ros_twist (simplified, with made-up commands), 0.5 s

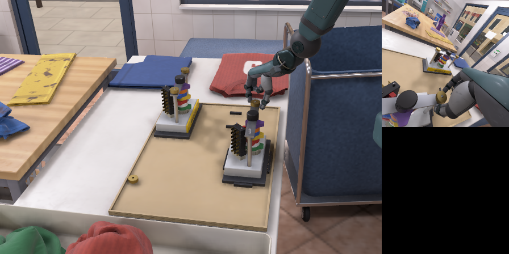R 233 -426 165, 15 -2 -99, 15 -99 4, 20, tips 15 23 124, 16 71 125, 6 44 71. Base. Camera 931 547 805, -38 -77 -52, -88 48 -5

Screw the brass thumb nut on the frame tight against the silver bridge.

twist: {linear: {x: 0.007, y: 0.004, z: -0.001}, angular: {x: -0.38, y: 0.74, z: 1.04}}
gripper: {position: 0.020}
thumb: {thumb_x: 0.000, thumb_y: 0.000, thumb_z: 0.000}
index: {index_x: 0.000, index_y: 0.000, index_z: 0.000}
middle: {middle_x: 0.000, middle_y: 0.000, middle_z: 0.003}
cmd_vel: {linear: {x: 0.000, y: 0.000}, angular: {z: 0.000}}
